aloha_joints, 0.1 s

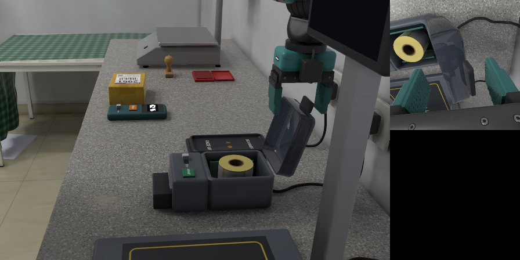R joints -24 60 63 0 57 -66, 779 144 189, 0 0 -100, 100 0 0, 77. Torso joints 878. Camera 508 -539 453, 11 91 -41, 99 -11 2
[-0.416, 1.039, 1.103, -0.005, 0.998, -1.148, 0.81, 0.878]

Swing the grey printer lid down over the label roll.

[-0.419, 1.025, 1.133, -0.005, 0.982, -1.146, 0.81, 0.878]
